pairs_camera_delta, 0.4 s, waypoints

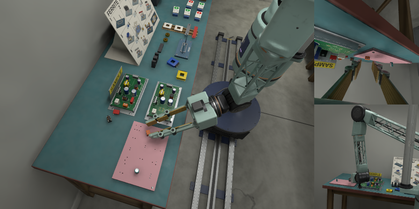R -13 95 806, -93 35 10, 25 82 -52, 45. Base. Camera 772, 7 -55 -84

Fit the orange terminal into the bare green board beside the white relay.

position x=-1 y=+7 z=+11 rotation rx=+0.0 ry=-0.1 rz=+0.0 grip=-7 | base forward=+0 left=+0 turn_left=+0.0
